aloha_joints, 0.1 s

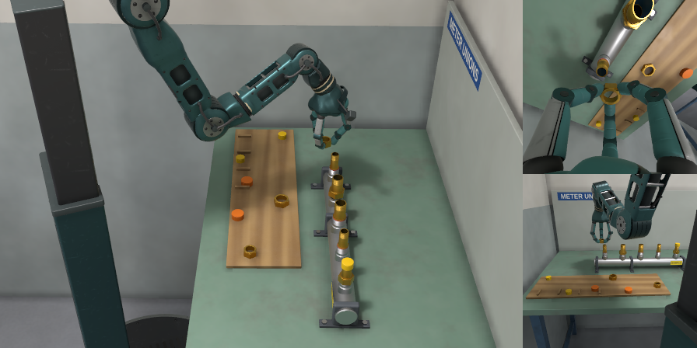R joints -3 16 104 -14 -83 -161, 518 -6 998, -1 0 -100, -94 34 1, 23, tips 0 -19 152, 18 11 152, -17 10 152. Torso joints 811. Base. Camera -158 -1288 1960, 29 75 -60, 93 -36 0
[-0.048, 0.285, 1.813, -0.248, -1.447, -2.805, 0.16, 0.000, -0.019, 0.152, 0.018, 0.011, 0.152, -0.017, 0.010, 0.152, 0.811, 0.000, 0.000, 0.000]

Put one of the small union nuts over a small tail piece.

[0.005, 0.321, 1.749, -0.215, -1.402, -2.851, 0.06, 0.000, 0.005, 0.138, -0.011, -0.006, 0.131, 0.012, -0.007, 0.130, 0.811, 0.000, 0.000, 0.000]
